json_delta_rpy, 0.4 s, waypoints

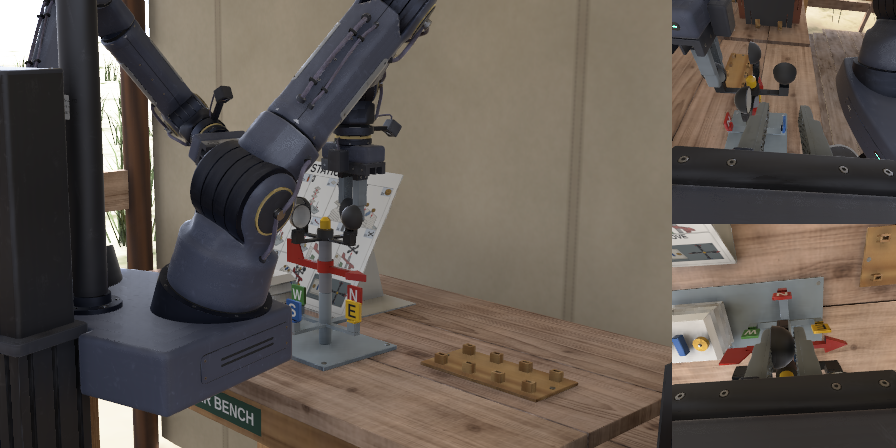R 468 -119 227, -1 0 -100, -25 -97 0, 20. L 387 32 287, -25 -87 -42, -96 27 0, 31. Base. Camera -960 -997 533, 83 53 -19, 54 -84 0

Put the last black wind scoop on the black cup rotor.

{"right": {"position": {"x": -0.2, "y": 0.2, "z": 0.1}, "grip": 0.28}, "left": {"position": {"x": -0.1, "y": 0.0, "z": 0.1}}, "base": {"forward": 0.1, "left": 0.2, "turn_left": 0.0}}
